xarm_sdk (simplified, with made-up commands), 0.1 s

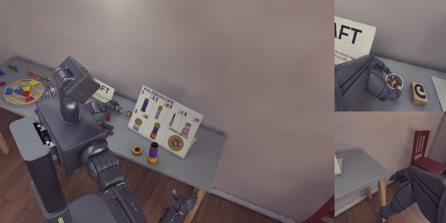R 446 -357 851, 29 55 -79, 90 -43 3, 72, tips 12 -3 105, 18 81 106, 3 81 106, -10 82 102, -23 82 89. L 486 396 797, 68 -39 -62, -50 -87 -1, 23, tips 13 -15 104, 13 -63 105, 6 -37 57, -8 -34 51, -18 -33 46. Base. Camera -148 -701 2128, 49 49 -72, 80 -59 14
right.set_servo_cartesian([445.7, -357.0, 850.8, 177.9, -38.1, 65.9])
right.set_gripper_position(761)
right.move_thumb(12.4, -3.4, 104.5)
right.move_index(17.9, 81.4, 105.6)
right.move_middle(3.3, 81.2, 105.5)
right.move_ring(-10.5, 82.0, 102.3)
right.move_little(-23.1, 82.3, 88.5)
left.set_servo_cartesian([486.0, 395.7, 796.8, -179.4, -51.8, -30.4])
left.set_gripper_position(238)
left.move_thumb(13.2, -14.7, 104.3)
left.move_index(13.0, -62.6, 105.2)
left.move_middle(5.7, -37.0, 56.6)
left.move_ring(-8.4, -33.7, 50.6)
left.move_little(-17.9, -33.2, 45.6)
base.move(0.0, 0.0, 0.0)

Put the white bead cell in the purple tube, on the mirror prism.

right.set_servo_cartesian([445.4, -357.0, 851.1, 177.9, -38.1, 65.9])
right.set_gripper_position(764)
right.move_thumb(12.5, -3.9, 104.5)
right.move_index(17.9, 81.3, 105.6)
right.move_middle(3.4, 81.4, 105.5)
right.move_ring(-10.4, 81.5, 102.3)
right.move_little(-23.1, 82.5, 88.4)
left.set_servo_cartesian([475.1, 369.3, 843.1, -179.3, -51.8, -34.0])
left.set_gripper_position(86)
left.move_thumb(13.7, -29.1, 101.8)
left.move_index(14.6, -47.5, 102.2)
left.move_middle(5.7, -37.0, 55.6)
left.move_ring(-8.4, -33.8, 49.5)
left.move_little(-17.9, -34.2, 43.9)
